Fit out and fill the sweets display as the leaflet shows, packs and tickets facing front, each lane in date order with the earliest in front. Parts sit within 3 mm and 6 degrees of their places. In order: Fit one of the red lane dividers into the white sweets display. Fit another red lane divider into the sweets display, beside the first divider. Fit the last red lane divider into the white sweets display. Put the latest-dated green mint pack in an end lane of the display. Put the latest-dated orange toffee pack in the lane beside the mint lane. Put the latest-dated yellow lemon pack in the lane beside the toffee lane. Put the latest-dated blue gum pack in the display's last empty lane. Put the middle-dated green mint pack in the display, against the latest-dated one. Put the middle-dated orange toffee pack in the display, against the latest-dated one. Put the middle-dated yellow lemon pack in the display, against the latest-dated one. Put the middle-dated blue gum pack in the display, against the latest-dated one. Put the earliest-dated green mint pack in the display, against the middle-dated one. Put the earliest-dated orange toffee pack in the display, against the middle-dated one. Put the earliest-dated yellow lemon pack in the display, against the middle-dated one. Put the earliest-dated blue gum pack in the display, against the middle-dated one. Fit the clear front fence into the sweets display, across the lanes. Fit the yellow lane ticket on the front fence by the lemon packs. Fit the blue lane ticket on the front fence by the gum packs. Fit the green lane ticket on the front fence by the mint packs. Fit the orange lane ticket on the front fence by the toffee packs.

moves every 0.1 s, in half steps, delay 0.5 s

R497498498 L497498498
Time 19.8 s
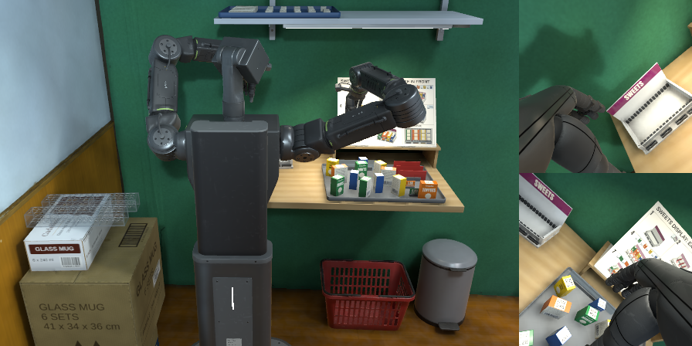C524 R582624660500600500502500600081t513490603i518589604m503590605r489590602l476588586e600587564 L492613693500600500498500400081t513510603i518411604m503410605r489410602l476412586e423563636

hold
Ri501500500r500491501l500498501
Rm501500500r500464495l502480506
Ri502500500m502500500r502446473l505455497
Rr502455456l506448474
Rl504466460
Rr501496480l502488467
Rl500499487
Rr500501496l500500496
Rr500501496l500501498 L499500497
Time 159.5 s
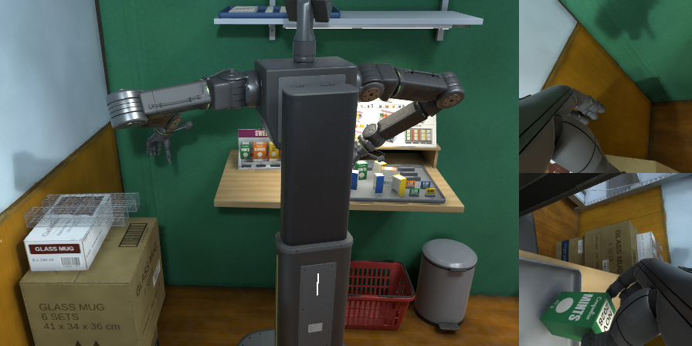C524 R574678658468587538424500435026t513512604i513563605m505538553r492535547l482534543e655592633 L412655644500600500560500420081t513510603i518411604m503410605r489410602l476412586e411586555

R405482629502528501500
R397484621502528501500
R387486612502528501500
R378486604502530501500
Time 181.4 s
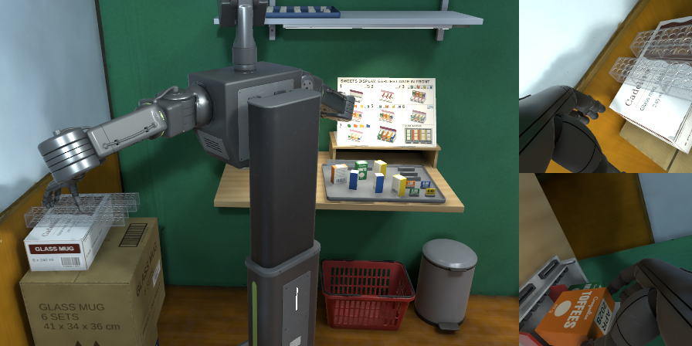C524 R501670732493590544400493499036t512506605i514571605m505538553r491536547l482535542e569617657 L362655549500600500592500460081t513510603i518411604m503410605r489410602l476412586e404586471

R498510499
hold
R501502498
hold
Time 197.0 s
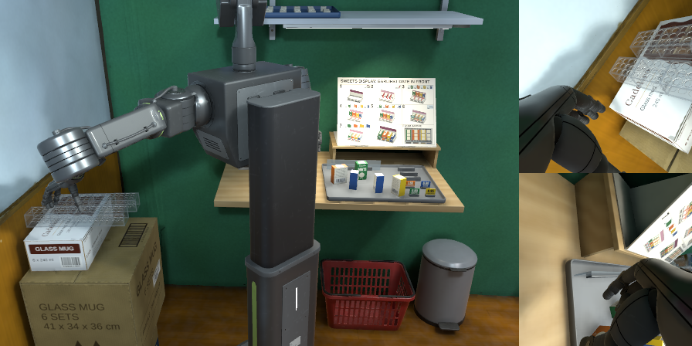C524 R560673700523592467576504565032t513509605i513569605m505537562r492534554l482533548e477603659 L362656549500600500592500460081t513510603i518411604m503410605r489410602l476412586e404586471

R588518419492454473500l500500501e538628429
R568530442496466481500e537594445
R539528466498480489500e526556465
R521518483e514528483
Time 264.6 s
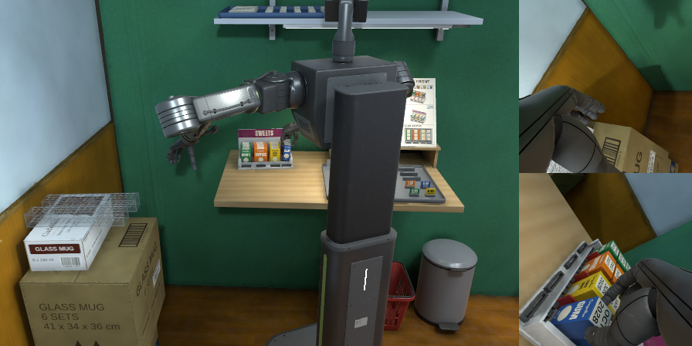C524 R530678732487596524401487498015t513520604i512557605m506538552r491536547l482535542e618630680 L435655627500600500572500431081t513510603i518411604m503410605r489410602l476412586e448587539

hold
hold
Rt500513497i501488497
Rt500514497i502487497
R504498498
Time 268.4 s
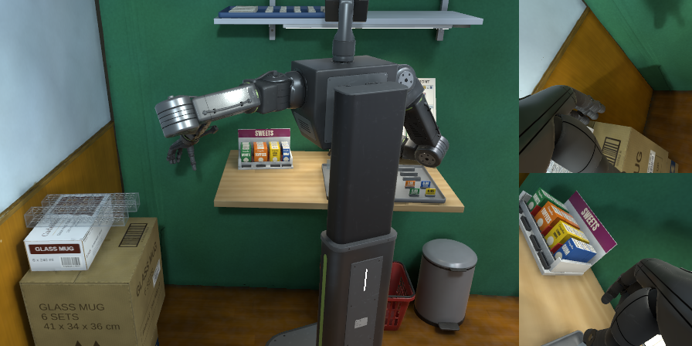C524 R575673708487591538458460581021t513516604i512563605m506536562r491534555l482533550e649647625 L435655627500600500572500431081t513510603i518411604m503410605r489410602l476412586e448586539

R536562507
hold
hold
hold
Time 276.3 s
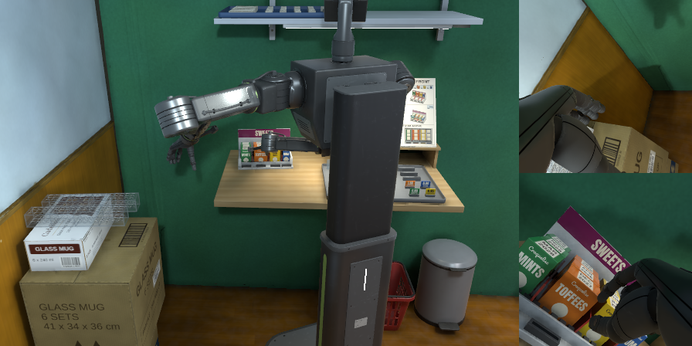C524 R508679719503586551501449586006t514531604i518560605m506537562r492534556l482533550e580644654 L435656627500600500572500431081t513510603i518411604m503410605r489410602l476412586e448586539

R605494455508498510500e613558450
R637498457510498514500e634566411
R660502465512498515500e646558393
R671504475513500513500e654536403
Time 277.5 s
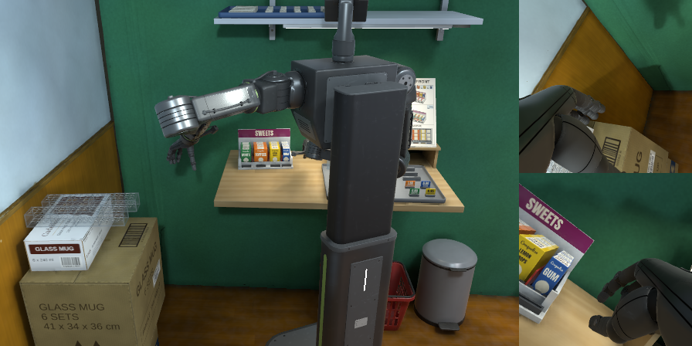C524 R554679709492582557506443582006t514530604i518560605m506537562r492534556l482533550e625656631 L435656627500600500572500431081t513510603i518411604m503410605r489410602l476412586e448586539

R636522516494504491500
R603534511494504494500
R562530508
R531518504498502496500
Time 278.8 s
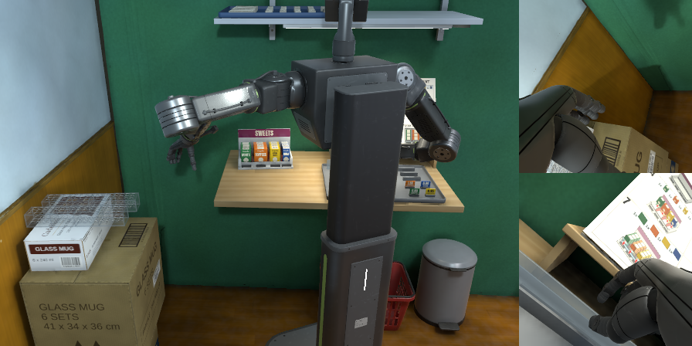C524 R602686714503586550505450586006t514530604i518560605m506537562r492534556l482533550e659639628 L435655627500600500572500431081t513510603i518411604m503410605r489410602l476412586e448586539

hold
hold
Ri500501500
hold
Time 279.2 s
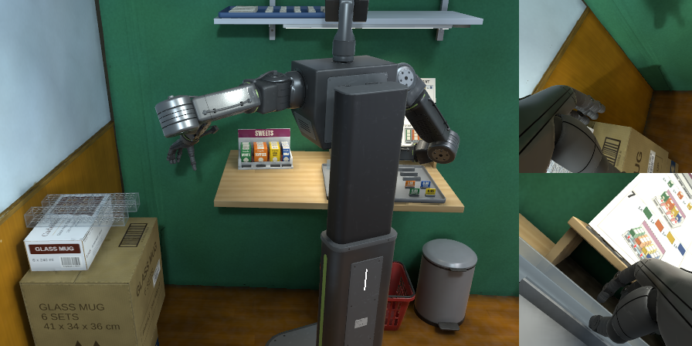C524 R602690714503586550505449586006t514530604i518560605m506537562r492534556l482533550e657640628 L435655627500600500572500431081t513510603i518411604m503410605r489410602l476412586e448586539

hold
Rt502512496
Rt502514495
Rt502514494i500499500
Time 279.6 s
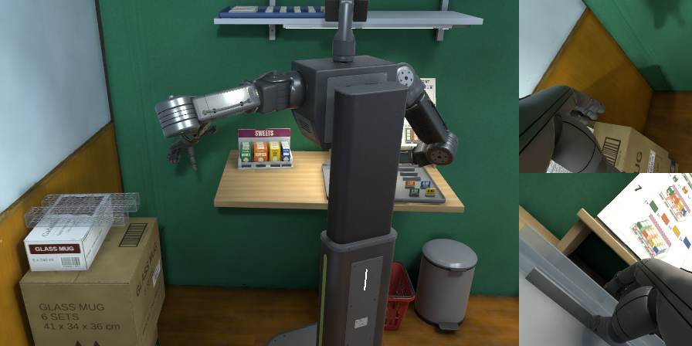C524 R602693712503586550505449586006t514531604i518561605m506537562r492534556l482533550e656642627 L435655627500600500572500431081t513510603i518411604m503410605r489410602l476412586e448586539

Rt503513493
Rt502511494
hold
Rt501506497
Rt501506497
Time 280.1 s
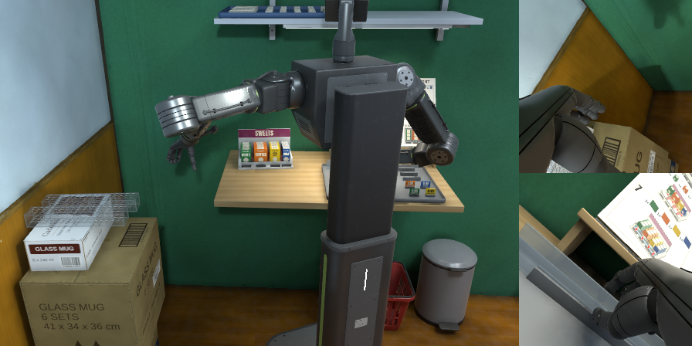C524 R602693712503586550505450586000t516543600i518561605m506537562r492534556l482533550e656642627 L435655627500600500572500431081t513510603i518411604m503410605r489410602l476412586e448586539

Ri500499499
hold
Ri499497499
Ri499496500
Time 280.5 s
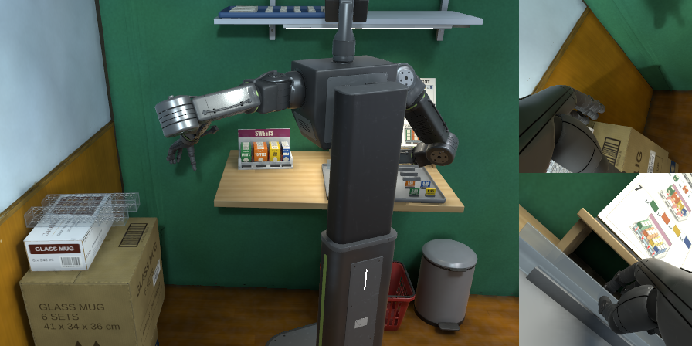C524 R602693712503586550505450586000t517551596i518562606m506537562r492534556l482533550e656642627 L435655627500600500572500431081t513510603i518411604m503410605r489410602l476412586e448586539

Ri499497500
hold
R502490501e506494506
R503472499e512488508
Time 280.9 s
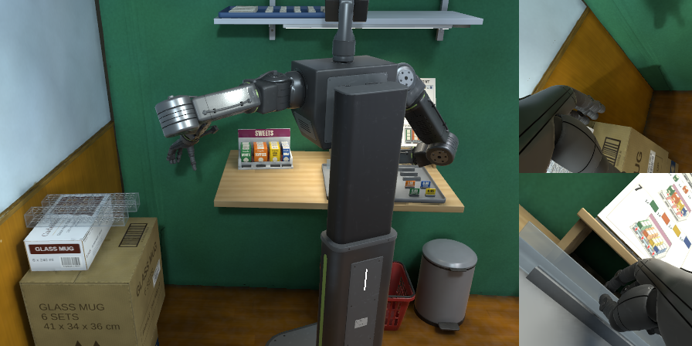C524 R602693712503586550505450586000t518553595i518563605m506537562r492534556l482533550e656642627 L435655627500600500572500431081t513510603i518411604m503410605r489410602l476412586e448586539

R498448499e518484509
R490424501e519484515
R460422499e495502518
R415440498e452534521
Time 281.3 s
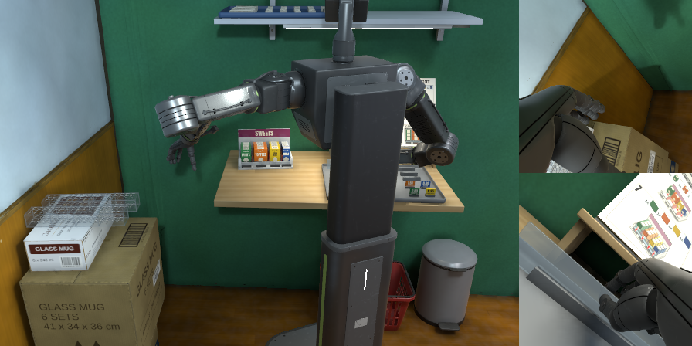C524 R602693712503586550505450586000t517553595i517563605m506537562r492534556l482533550e657641627 L435655627500600500572500431081t513510603i518411604m503410605r489410602l476412586e448586539

R375462496e411560522
R354476496e381572519
R345482495500498500500e357574501
R343484494500496500500e339570482
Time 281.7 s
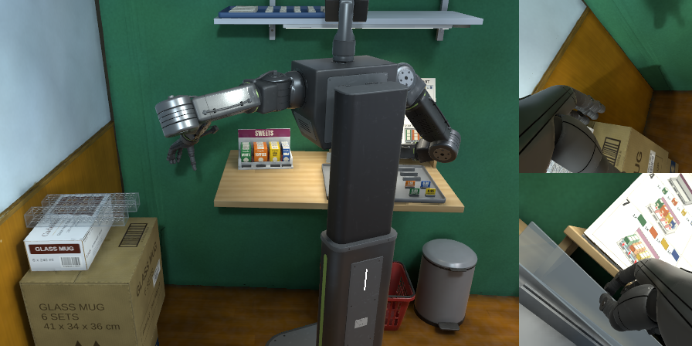C524 R600682713503586550505450586000t518554594i517563605m506537562r492534556l482533550e659639629 L435655627500600500572500431081t513510603i518411604m503410605r489410602l476412586e448587539

R343486494e336554482
R343486494
R343486494
R343488494500496500500
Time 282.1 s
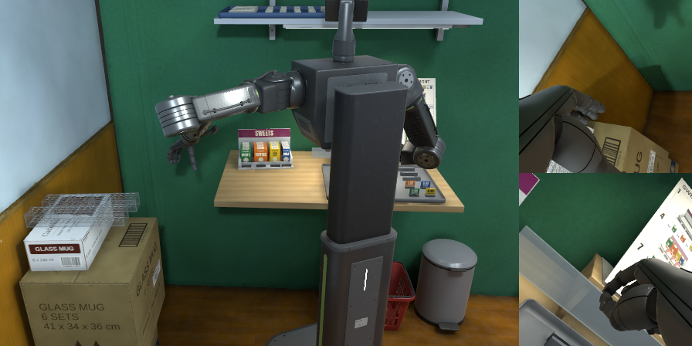C524 R578678712503586550505450586000t518554594i517563605m506537562r492534556l482533550e642650632 L435655627500600500572500431081t513510603i518411604m503410605r489410602l476412586e448586539

R345488495
R346488493e377480550
R346492496502496501500e387466579
R349498503e391450595
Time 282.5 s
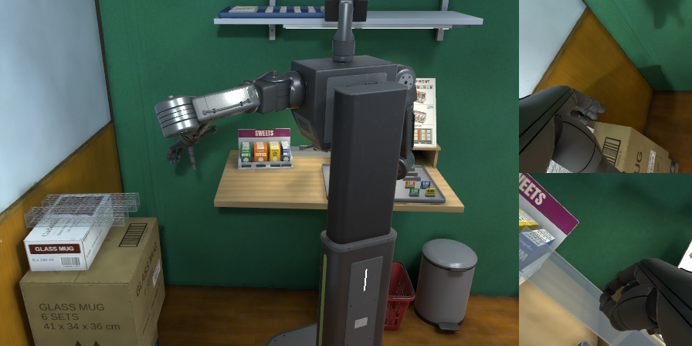C524 R552676712503586550504450586000t518554594i517563605m506537562r492534556l482533550e615657631 L435655627500600500572500431081t513510603i518411604m503410605r489410602l476412586e448586539

R371512520e402440593
R411528539500498500500e422440585
R451532544e449450565
R482524534e475470541
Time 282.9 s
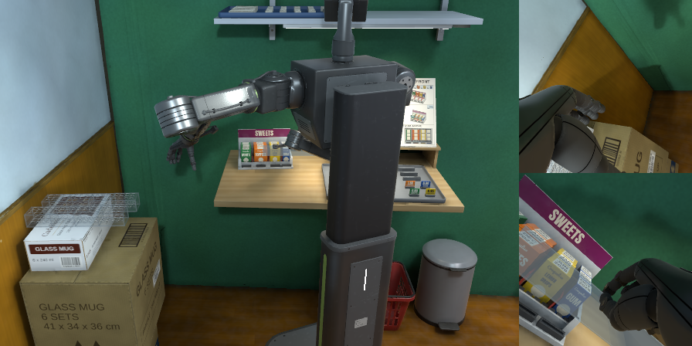C524 R529674711503586550503450586000t518554594i517563605m506537562r492534556l482533550e598656634 L435656627500600500572500431081t513510603i518411604m503410605r489410602l476412586e448586539

hold
hold
hold
hold
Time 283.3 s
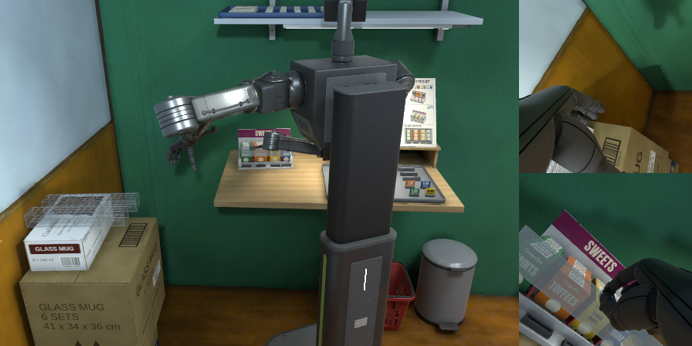C524 R508678716503586551501448586000t518554594i517563605m506537562r492534556l482533550e580646652 L435656627500600500572500431081t513510603i518411604m503410605r489410602l476412586e448586539

R503498507499496497500
R504496512501494496500e505492518
R504498512499494497500e507490522
R504502508e504490519
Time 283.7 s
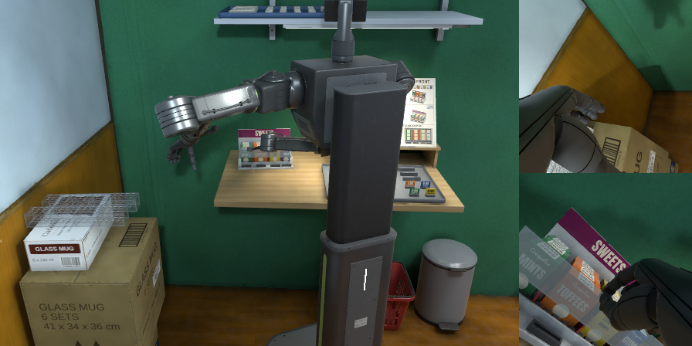C524 R507679718502586551501449586000t518554594i517563605m506537562r492534556l482533550e579644654 L435655627500600500572500431081t513510603i518411604m503410605r489410602l476412586e448586539

R503504502e501492517
R503504499500500500500e498492513
R501504498e498492513
R501504498500498500500e499492512
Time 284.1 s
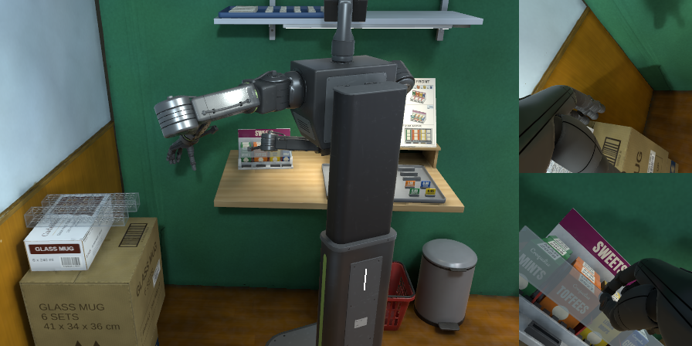C524 R507679720503586551498449586000t518554594i517563605m506537562r492534556l482533550e580643656 L435656627500600500572500431081t513510603i518411604m503410605r489410602l476412586e448586539

R501504498e497492512
R500504500500500500500e495490511
R500502500500500500500e492490512
R500502500e495490511
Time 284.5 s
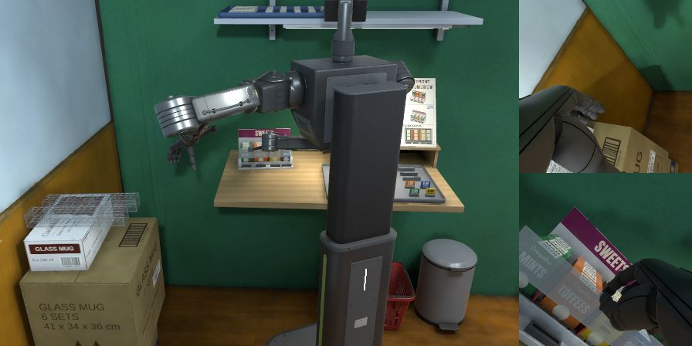C524 R507680720503586551498449586000t518554594i517563605m506537562r492534556l482533550e580642659 L435656627500600500572500431081t513510603i518411604m503410605r489410602l476412586e448586539

R501502498e496492509
R502502497499502502500e496492509
R504502498499502504500e499492512
R506502499499500504500e502494511
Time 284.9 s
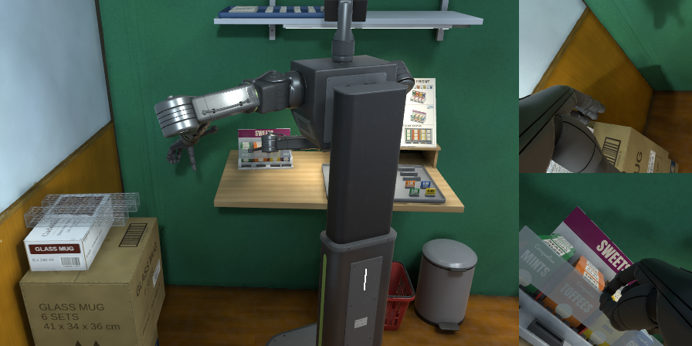C524 R507681720502586551497449586000t518554594i517563605m506537562r492534556l482533550e580641661 L435656627500600500572500431081t513510603i518411604m503410605r489410602l476412586e448586539

Re502496508
R503500499
R503500499
hold
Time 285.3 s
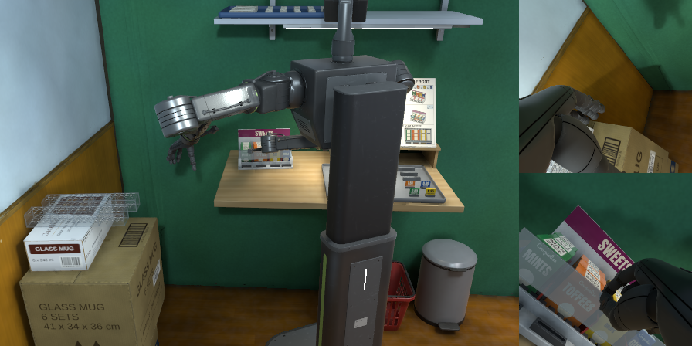C524 R507682720502586551498449586000t518554594i517563605m506537562r492534556l482533550e580640662 L435656627500600500572500431081t513510603i518411604m503410605r489410602l476412586e448586539

hold
hold
R503512499e493496503
R503528499501500503500e488492504
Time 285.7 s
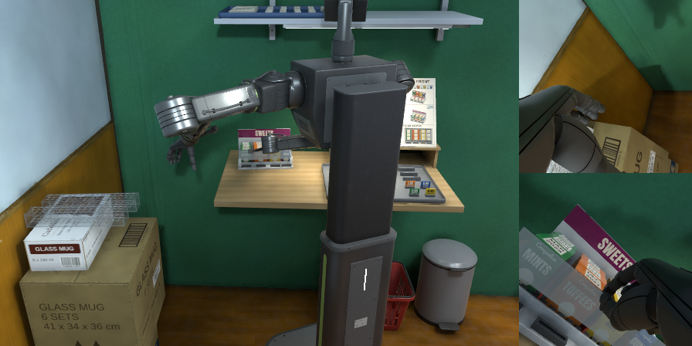C524 R507682720501586550498450586000t518554594i517563605m506537562r492534556l482533550e580639663 L435656627500600500572500431081t513510603i518411604m503410605r489410602l476412586e448586539

R503538499e482488505
R504540498501502503500e481488504
R504528498
hold
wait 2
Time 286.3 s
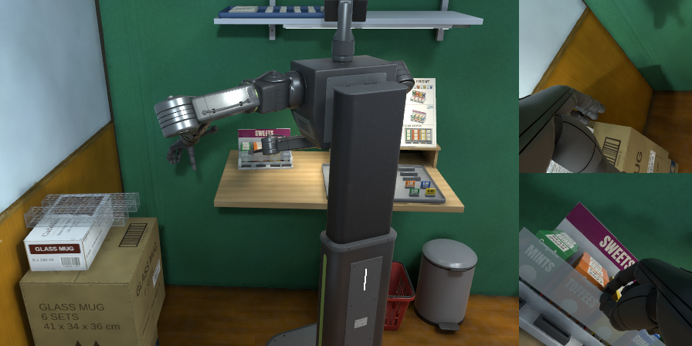C524 R507685720500586551499449586000t518554594i517563605m506537562r492534556l482533550e579638664 L435655627500600500572500431081t513510603i518411604m503410605r489410602l476412586e448586539

hold
Rt497487507i501497500
Ri501496500
Rt497487507
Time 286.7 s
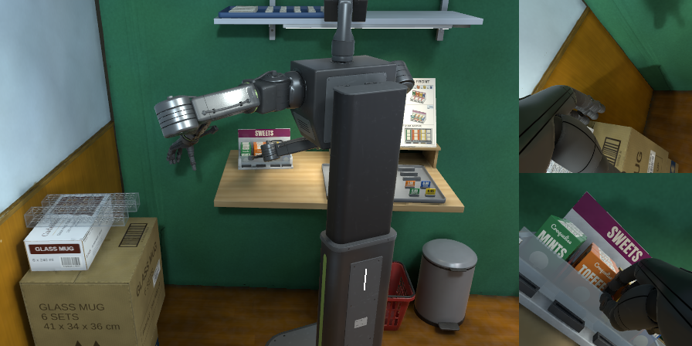C524 R507689720500586551500449586000t518554594i517563605m506537562r492534556l482533550e578637664 L435656627500600500572500431081t513510603i518411604m503410605r489410602l476412586e448586539

Rt497487506i501496500
Rt499493503i501496499
Rt500497501
Ri500498499
Ri499498500
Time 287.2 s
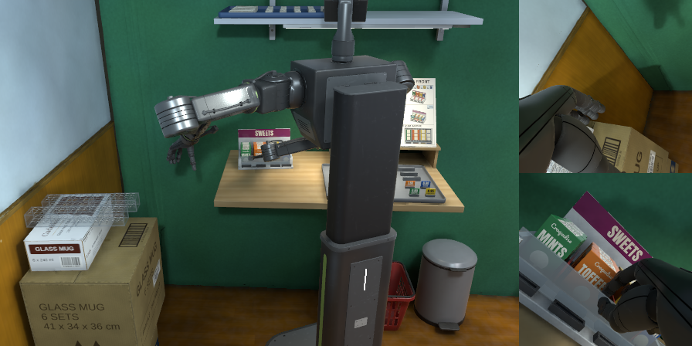C524 R507690720500586551500449586000t516545600i518561605m506537562r492534556l482533550e578637664 L435656627500600500572500431081t513510603i518411604m503410605r489410602l476412586e448586539

Rt500501500i498499500
Ri498499500
hold
Ri499499499
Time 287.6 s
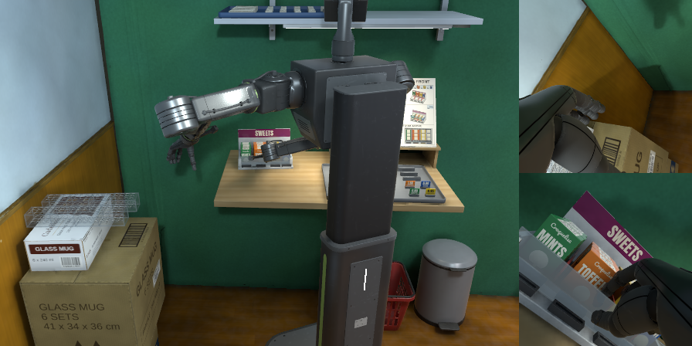C524 R507690720500586551500449586000t515538603i517561605m506537562r492534556l482533550e578637664 L435656627500600500572500431081t513510603i518411604m503410605r489410602l476412586e448586539

Ri500499499
Ri501499499
R503492499i502498500
R503478499i502497501
R502464494
R501450484e517516492
R504454483i499499500e517524478
R505468489t499499500i499501500e511522476
Ri499502500
hold
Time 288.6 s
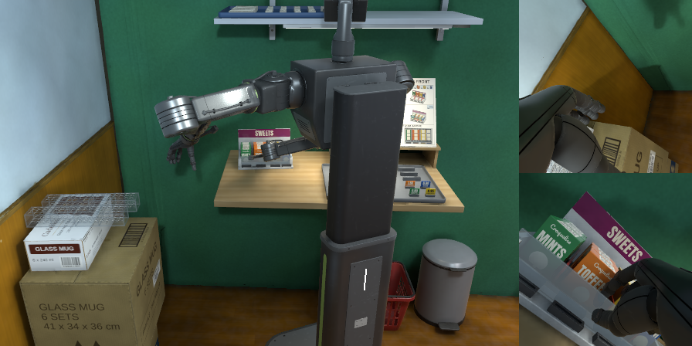C524 R507688720500586551500449586000t515538603i519560605m506537562r492534556l482533550e579637665 L435656627500600500572500431081t513510603i518411604m503410605r489410602l476412586e448586539

Rt499499500
R503498499502500501500
hold
hold
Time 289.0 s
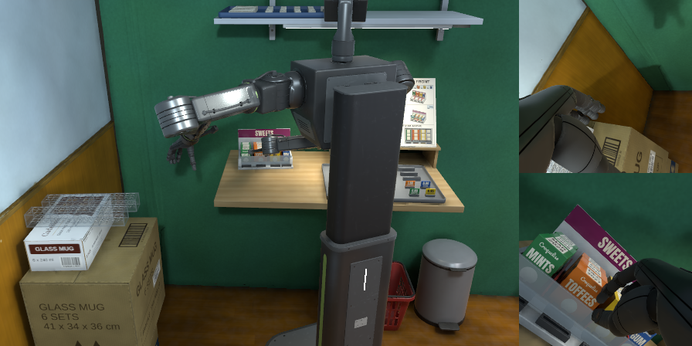C524 R507682718500586550500450586000t514538603i518559606m506537562r492534556l482533550e581640663 L435655627500600500572500431081t513510603i518411604m503410605r489410602l476412586e448586539

Rt499488501i496497499
Rt500482501i496502499
Rt500476501i497509500
Rt500477500i498515500
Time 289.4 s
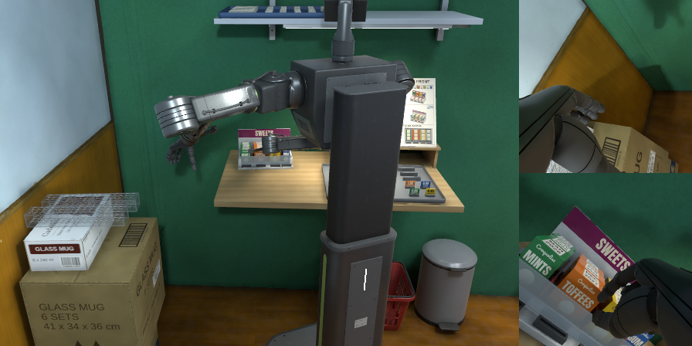C524 R507681718500586551500449586000t513537603i518561606m506537562r492534556l482533550e581641662 L435656627500600500572500431081t513510603i518411604m503410605r489410602l476412586e448586539

Rt500480500i499517500
Rt500479500i499518500
Rt500482499i500516499
hold
Ri500504499
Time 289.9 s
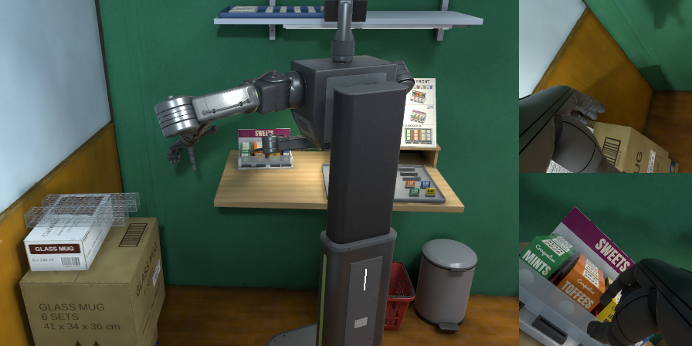C524 R507681718500586551500449586021t513517605i514565605m506537562r492534556l482533550e581641662 L435656627500600500572500431081t513510603i518411604m503410605r489410602l476412586e448586539

R508498498500498500500t500505501i500498501
R538498494497492498500t500511501i500493501e545520497
R574498490493484493500t500513501i500488501e592540489
R614498485491476489500t500511500i500488501e637554471
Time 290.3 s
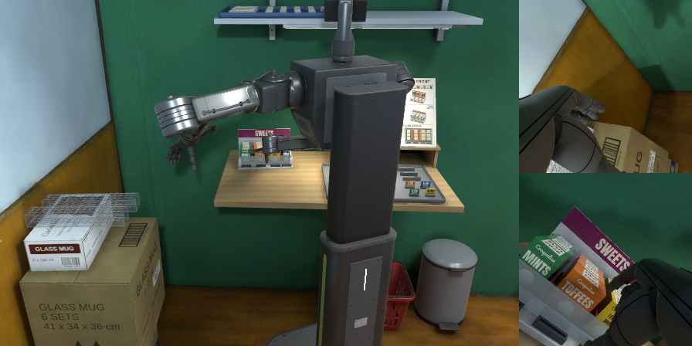C524 R507681718500586551500449586057t513493604i513587604m506537562r492534556l482533550e581641662 L435656627500600500572500431081t513510603i518411604m503410605r489410602l476412586e448586539

R642498482490470486500t500510500i500489500e665552458
R658496480491466484500t500501500i500498500e675542444
R663496479492464483500t500506500i500494500m500499499r500500499l501500499e680518450
R664496477495464482500t500503500i500498500m500499500r500501500l501500500e683488468
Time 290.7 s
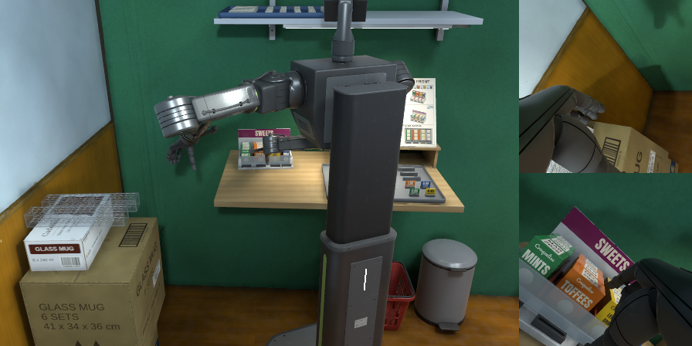C524 R510681718499587550497450587050t513498605i513583605m506537562r492534556l482533550e588643662 L435656627500600500572500431081t513510603i518411604m503410605r489410602l476412586e448586539

R664498477495464482500t500502500i500497500r500501500e686456487
R662498473493464481500t500498500i500501500r500500501e684430498
R663500469493464481500t500503499i500495499r500500499e677406498
R660500462494464479500t500501500i500499500r500499500e668386494
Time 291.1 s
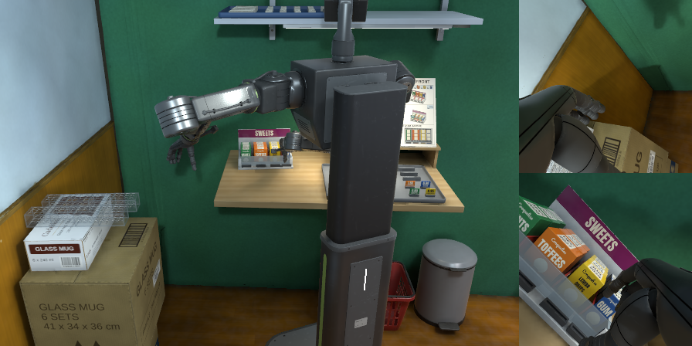C524 R532681714498590544479457588035t513507605i513572606m506537562r492534556l482533550e615651654 L435655627500600500572500431081t513510603i518411604m503410605r489410602l476412586e448586539

R659500457494462479500t500502500i500497500e655368491
R657500449496462478500i500501500e639352490
R654500442497462479500e620340489
R651500435500462478500
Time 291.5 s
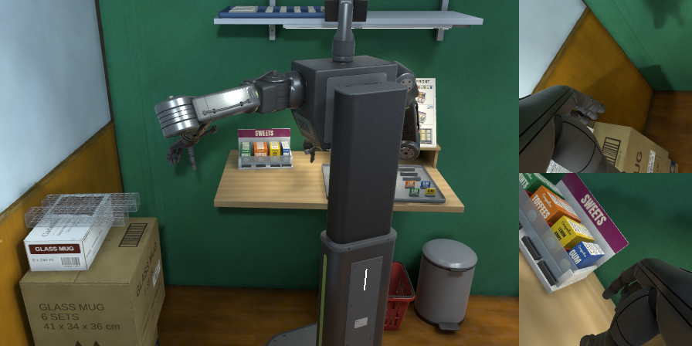C524 R558681710498591540457463583032t513509605i513570606m506536562r492534556l483533550e645642652 L435656627500600500572500431081t513510603i518411604m503410605r489410602l476412586e448587539

R648500430500462478500
R645502424500462478500
R641502419500462478500
R637502411502462479500
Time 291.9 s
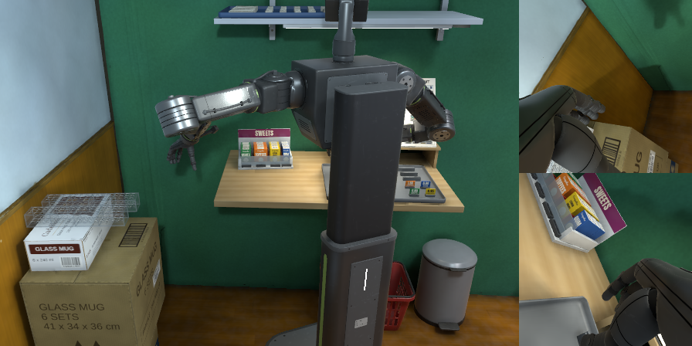C524 R583681703501592538437471572028t513511605i513567605m506536562r492533556l483533550e669619650 L435655627500600500572500431081t513510603i518411604m503410605r489410602l476412586e448586539

R635502405502462479500
R633502401504462479500
R633502399506464480500
R631502397508464481500
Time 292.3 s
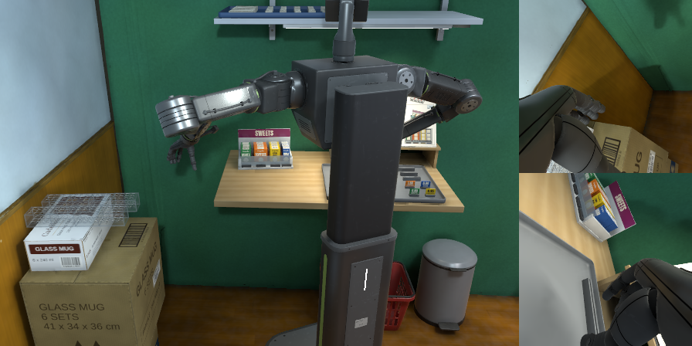C524 R607681692504592540421478557029t513511605i513568605m506536562r492533556l483533550e679592650 L435655627500600500572500431081t513510603i518411604m503410605r489410602l476412586e448586539

R630502395507464483500
R630502395509462482500
R625506399509464482500
R604522416509470487500
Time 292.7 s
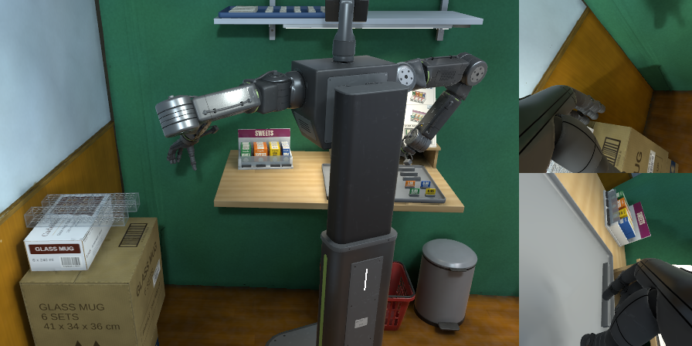C524 R626682679505590543410486541029t513511605i513568605m506536562r492533556l483533550e678578654 L435655627500600500572500431081t513510603i518411604m503410605r489410602l476412586e448586539

R578538437507478490500
R546536461
hold
hold
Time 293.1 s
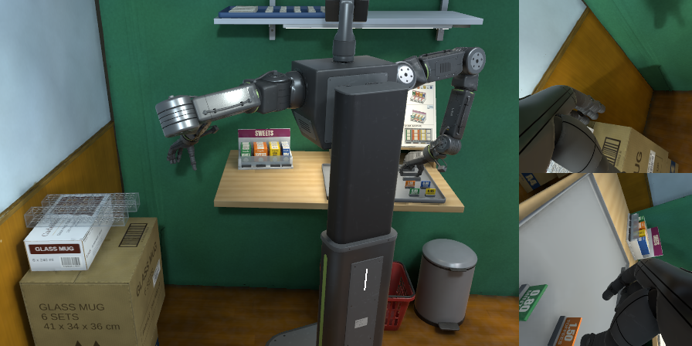C524 R650682661505587549402495519029t513511605i513568605m506536562r492533556l483533550e677573656 L435655627500600500572500431081t513510603i518411604m503410605r489410602l476412586e448586539

hold
hold
hold
hold
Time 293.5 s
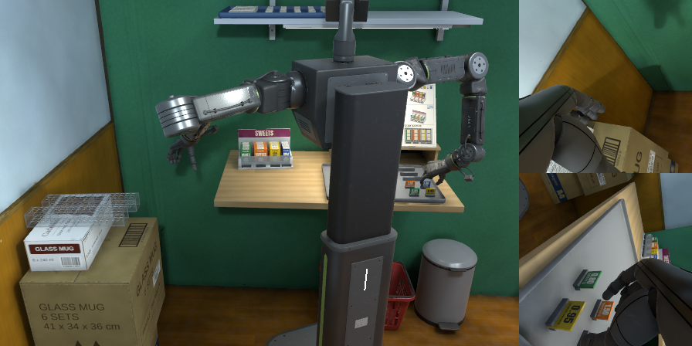C524 R662687651503585553400499507029t513511605i513568605m506536562r492533556l483533550e679579652 L435655627500600500572500431081t513510603i518411604m503410605r489410602l476412586e448586539

hold
R500500500
hold
hold
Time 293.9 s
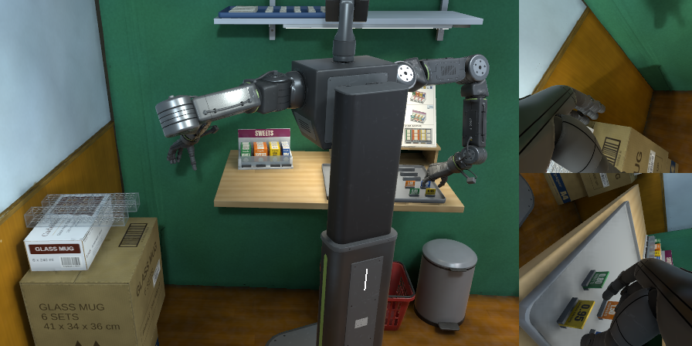C524 R662687650503585553400500506029t513511605i513568605m506536562r492533556l483533550e679580652 L435655627500600500572500431081t513510603i518411604m503410605r489410602l476412586e448586539

R499520502500498500500
R499536502
R499536502
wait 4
R499500497t500502500i500497500
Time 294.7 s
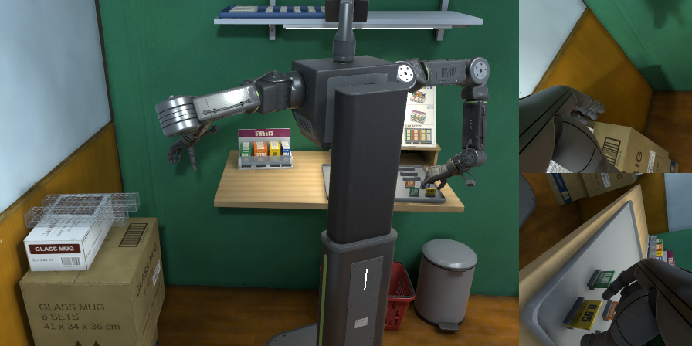C524 R662692651503585553400500506029t513511605i513568605m506536562r492533556l483533550e680583650 L435655627500600500572500431081t513510603i518411604m503410605r489410602l476412586e448586539

R499498497t500505500i500495500
hold
Rt500505500i500495500
Rt500502500i500498500
Rt500505499i500495499m500500499r500501499l500500499
